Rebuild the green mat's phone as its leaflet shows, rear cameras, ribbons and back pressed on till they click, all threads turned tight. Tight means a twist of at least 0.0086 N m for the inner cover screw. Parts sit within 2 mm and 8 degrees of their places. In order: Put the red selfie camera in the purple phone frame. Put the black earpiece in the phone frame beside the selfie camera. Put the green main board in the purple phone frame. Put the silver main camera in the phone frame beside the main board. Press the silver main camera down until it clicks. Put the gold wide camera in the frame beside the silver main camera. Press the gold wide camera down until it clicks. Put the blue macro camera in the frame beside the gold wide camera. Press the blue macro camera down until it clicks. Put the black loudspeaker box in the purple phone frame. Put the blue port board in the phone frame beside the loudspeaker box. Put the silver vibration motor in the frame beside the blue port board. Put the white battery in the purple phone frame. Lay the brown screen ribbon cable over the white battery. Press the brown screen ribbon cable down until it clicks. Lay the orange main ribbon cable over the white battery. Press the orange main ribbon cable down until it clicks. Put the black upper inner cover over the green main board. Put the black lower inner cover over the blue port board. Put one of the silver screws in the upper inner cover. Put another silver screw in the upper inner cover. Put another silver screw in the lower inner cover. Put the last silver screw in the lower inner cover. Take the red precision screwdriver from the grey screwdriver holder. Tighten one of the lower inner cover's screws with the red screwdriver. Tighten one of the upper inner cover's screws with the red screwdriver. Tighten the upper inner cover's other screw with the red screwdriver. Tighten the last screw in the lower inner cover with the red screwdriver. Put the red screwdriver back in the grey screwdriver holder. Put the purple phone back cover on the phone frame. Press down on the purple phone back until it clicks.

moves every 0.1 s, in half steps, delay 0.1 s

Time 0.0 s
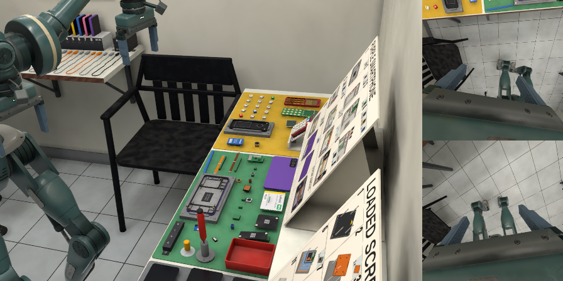C531 R377630478500600500444500417110e331587421 L439612560499600500444500417110e406562628

hold
B503501502
B510504505
B520509511
B530514517
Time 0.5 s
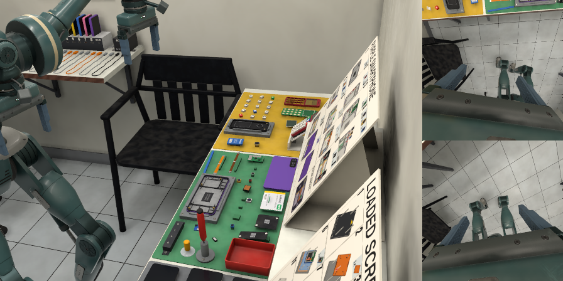C531 R380630478500600500444500417110e334587421 L441612561500600500445500416110e407562628

B540518522
B547521525
B554524529
B558526532
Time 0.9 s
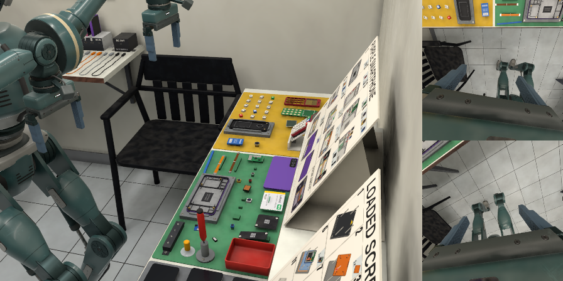C531 R404630480500600500450500413110e358587420 L459612566500600500451500413110e419562630

B561528534
B561528534
B561528534
B559527532
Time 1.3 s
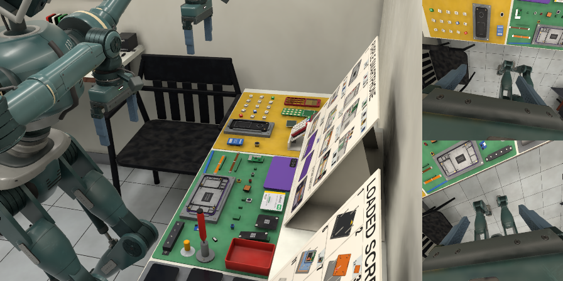C531 R438630485500600500459500409110e398587420 L484612576499600500460500408110e438562636

B555525530
B550523527
B542519524
B535516520
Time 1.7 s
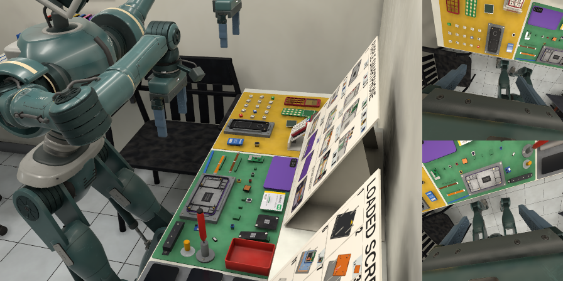C531 R468630492500600500467500406110e434587424 L506612587499600500468500405110e454562643

B525511514
B516507508
hold
hold
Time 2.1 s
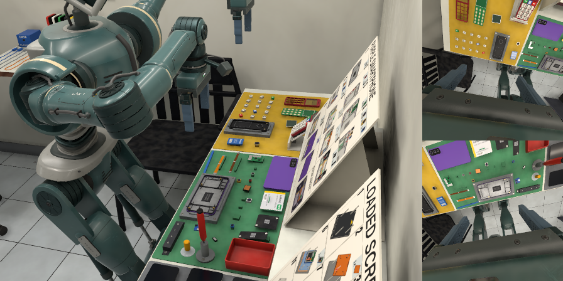C531 R480630496500600500471500404110e452587427 L514612592499600500471500404110e462562647

hold
hold
hold
hold
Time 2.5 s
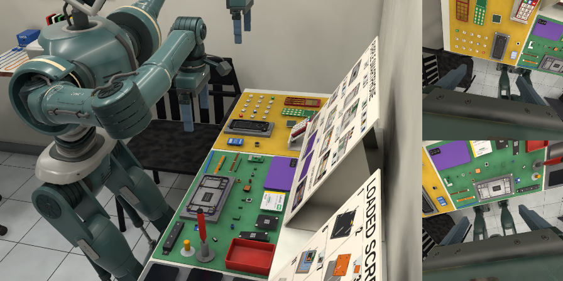C531 R479630496500600500471500404110e452587427 L514612592499600500471500404110e462562647

hold
R503512501500500500460
R508526502500500500460
R515550502500500500460
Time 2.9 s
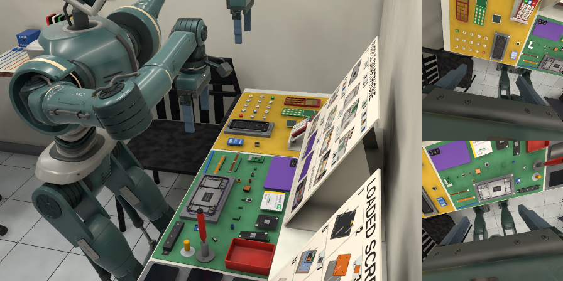C531 R480632496500600500471500404104e452587427 L514612592499600500471500404110e463562647

R522568501500500500460
R527586502500500500460
R530594503500500500460
R528590504500500500460
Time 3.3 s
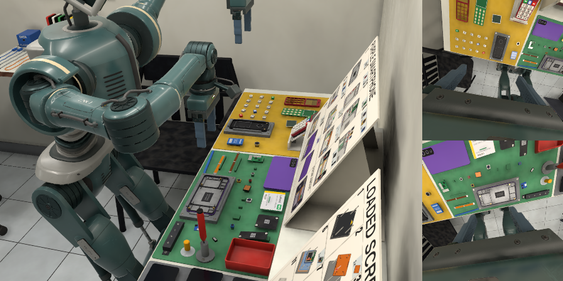C531 R485647496500600500471500404068e455595428 L514612592499600500471500404110e463562647

R524576502500500500460
R518560503502500499466
R515550502
R510534501
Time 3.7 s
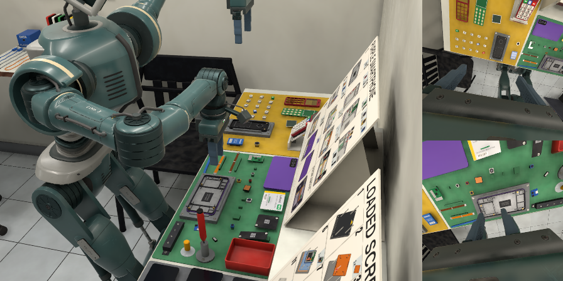C531 R490662497500600500471500404032e457604430 L514612592499600500471500404110e463562647

R507520500
R503510501
hold
hold
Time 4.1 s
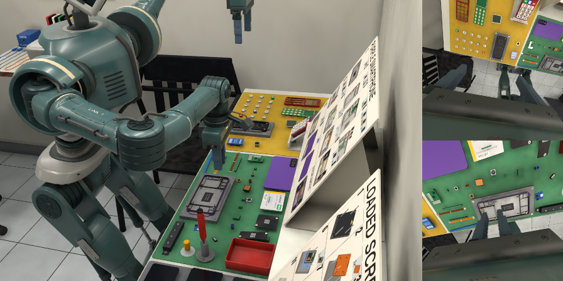C531 R491667497500600500471500404021e457607430 L514612592499600500471500404110e463562647

hold
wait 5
R510500506500500500497
R523500512
R541500522
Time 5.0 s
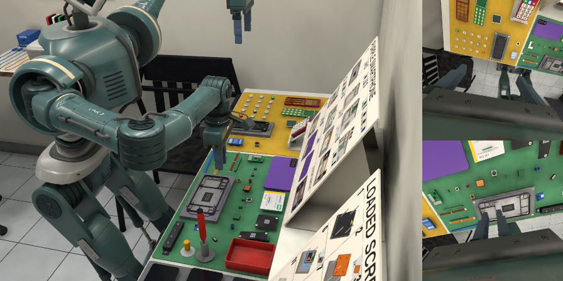C531 R493667497500600500471500404018e458607431 L514612592499600500471500404110e463562647

R557502529
R570512535
R571526537
R552546529
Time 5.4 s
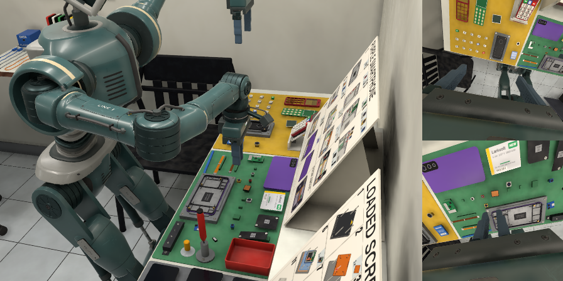C531 R505668503499600500471500404018e464607439 L514612592499600500471500404110e463562647

R531558517
R513558506499500498500
R504546502
R501532502
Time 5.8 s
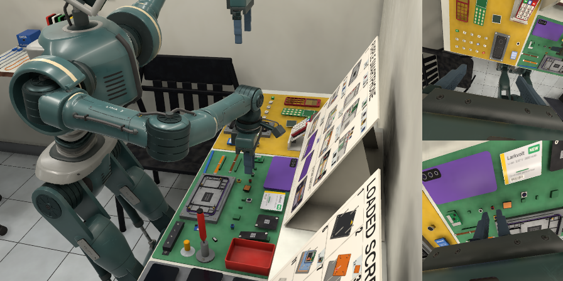C531 R511679506500600500471500404018e468613447 L514612592499600500471500404110e463562647

R500522500
hold
hold
hold
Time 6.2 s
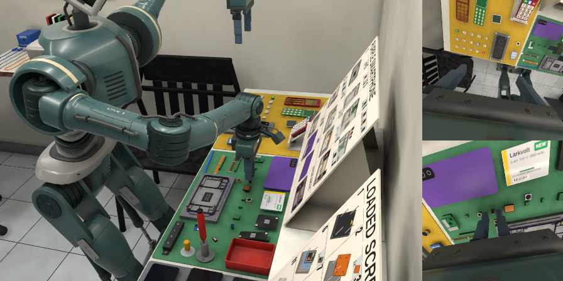C531 R511683506500600500471500404018e467616448 L514612592499600500471500404110e463562647

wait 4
R502510499500502500500
R502518499500504500500
R502518499500504500500
R502514499500504500500
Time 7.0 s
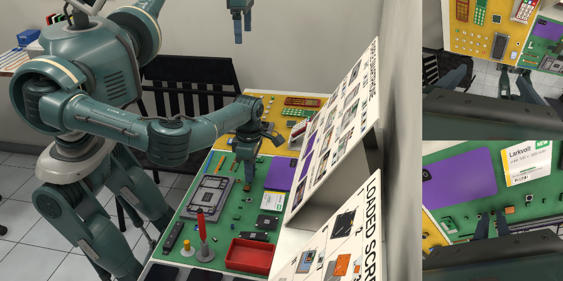C531 R512686506500600500469500405018e467616448 L514612592499600500471500404110e463562647

hold
hold
hold
R500500500500500500497
hold
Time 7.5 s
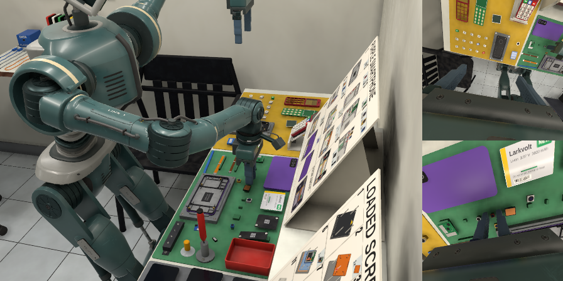C531 R512687506500600500468500405018e467617448 L514612592499600500471500404110e463562647

hold
R500500500500500500497
hold
R500500500500500500497
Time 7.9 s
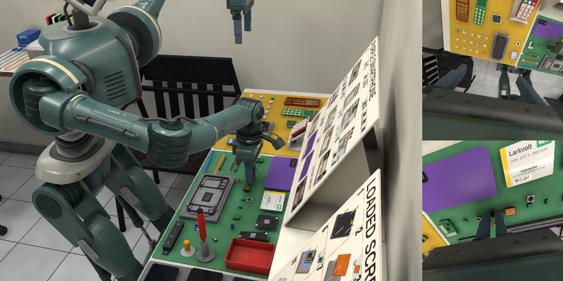C531 R512687506500600500468500405012e467617448 L514612592499600500471500404110e463562647

hold
R500500500500500500497
hold
hold
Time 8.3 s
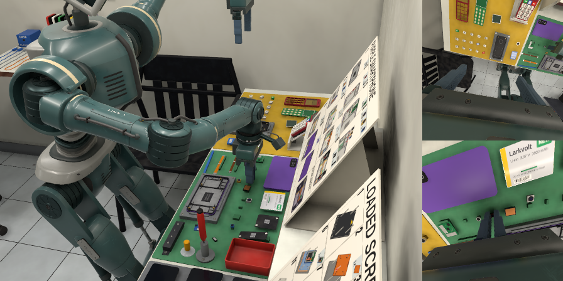C531 R512687506500600500468500405007e467617448 L514612592499600500471500404110e463562647

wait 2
R500488500
R496478500
R480468502
R458468504e495476480
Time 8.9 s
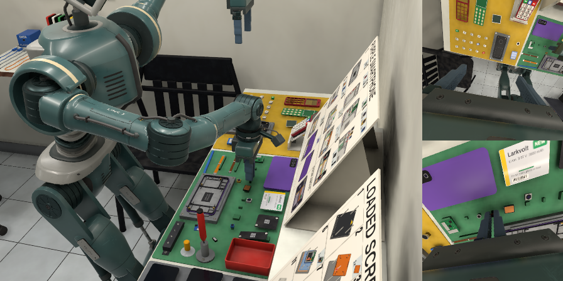C531 R511684506500600500468500405007e467616448 L514612592499600500471500404110e463562647

R433478505500498500500
R418492507500496500500
R418500507
R427500506
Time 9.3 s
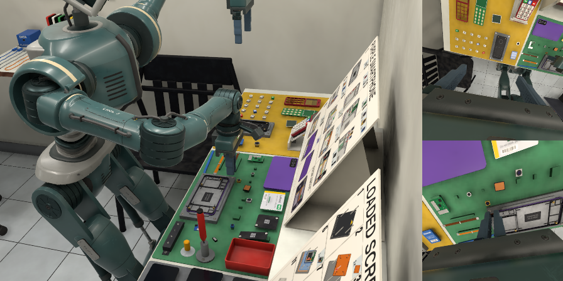C531 R496680508500600500469500405007e465613442 L514612592499600500471500404110e463562647

R443502506499498503500
R455506503
R473510502
R487512501
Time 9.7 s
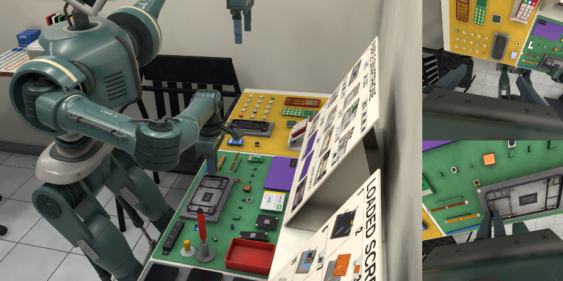C531 R485681509500600499470499405007e463613439 L514612592499600500471500404110e463562647

R496508500
hold
hold
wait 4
R499504503
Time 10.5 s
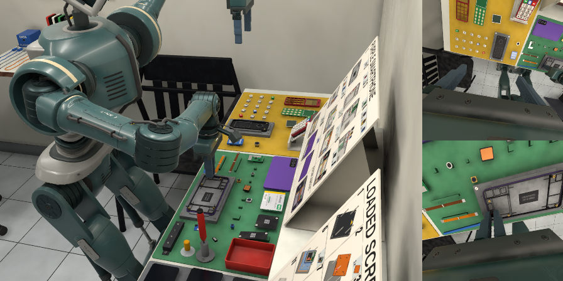C531 R484682509499600500470499405007e463614439 L514612592499600500471500404110e463562647

R499508503
R498510501
hold
R500502500
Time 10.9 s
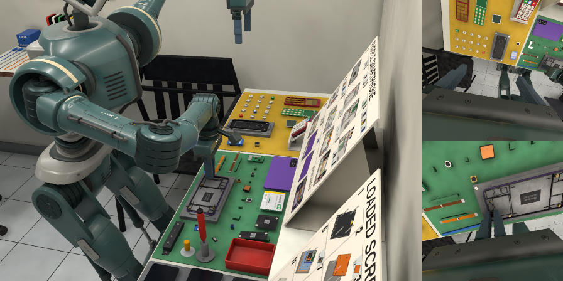C531 R484684509499600500470499405007e463615440 L514612592499600500471500404110e463562647

hold
hold
R500500500500500500506
hold
hold
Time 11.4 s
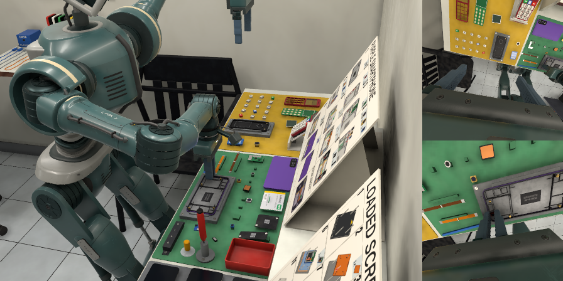C531 R484684509499600500470499405013e463615440 L514612592499600500471500404110e463562647

hold
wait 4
R499488498500500500510
R500474496500502500500
R502458485497514499500
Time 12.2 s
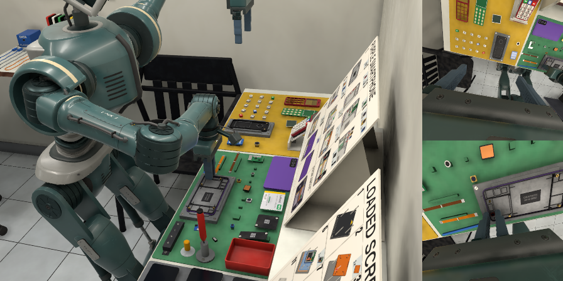C531 R484683509499600500470499405017e463615439 L514612592499600500471500404110e463562647

R503452470497530499500
R503464454496548500500
R505486446495560499500
R505498441493566500500
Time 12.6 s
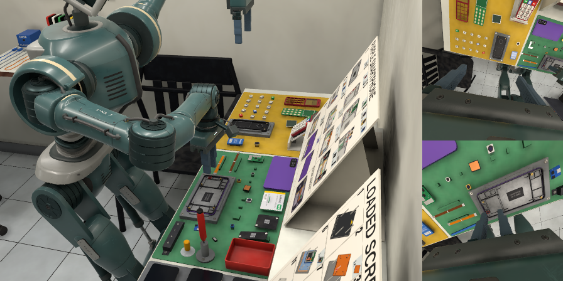C531 R484674503499600498451498413023e461610435 L514612592499600500471500404110e463562647

R505500441493566500500
R505500441493568500500
R503500442493568500500
R503500442493566500500
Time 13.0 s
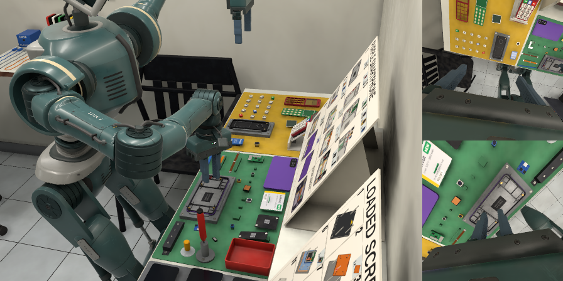C531 R485674491498600493416495447023e455610428 L514612592499600500471500404110e463562647

R503500442492566498500
R503500442493566497500
R503500442495566499500e474490476
R503500442493568500500e475490478
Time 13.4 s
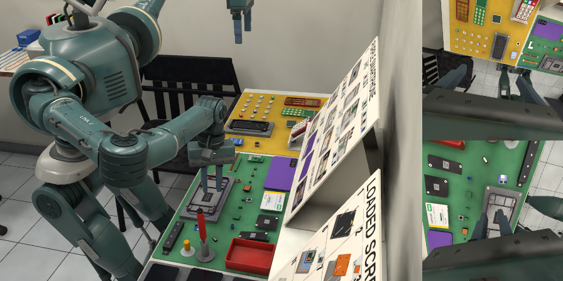C531 R485674479495599490400494493023e449610422 L514612592499600500471500404110e463562647

R506500443493568500500
R503500442493566500500
R501502443493566500500
R502502445492566498500
